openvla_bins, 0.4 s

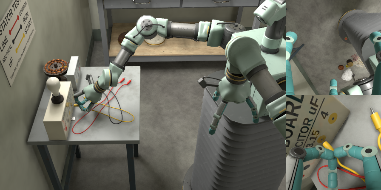R -304 51 1578, -67 54 52, 75 48 46, 2, tips 0 -7 130, 10 4 133, -9 3 133. L 259 61 995, 2 73 69, -29 -65 70, 142, tips 0 82 147, 71 -41 147, -71 -41 147. Base. Camera 1160, -2 -73 -69

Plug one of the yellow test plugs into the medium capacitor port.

123 126 127 129 112 145 0 128 128 128 128 128 128 128 128 128 128 128 128 128 128 128 255 128 128 128 128 128 128 128 128 128 128 128 128
